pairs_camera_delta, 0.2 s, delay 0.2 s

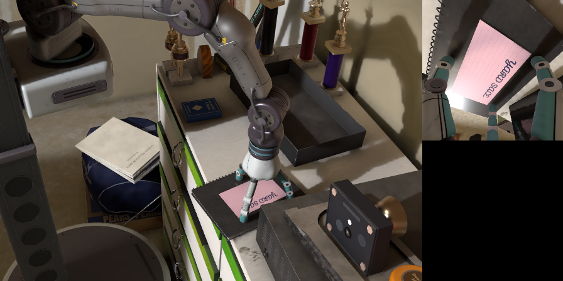R 98 116 1068, -3 76 65, 53 56 -64, 119, tips 0 -67 123, 58 34 123, -59 34 123. Camera 801, 3 -76 -65

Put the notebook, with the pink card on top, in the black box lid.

position x=-6 y=+0 z=+4 rotation rx=+0.2 ry=-3.5 rz=-2.8 thumb thumb_x=+0 thumb_y=+0 thumb_z=+1 index index_x=-2 index_y=-1 index_z=+0 middle middle_x=+0 middle_y=+0 middle_z=-1
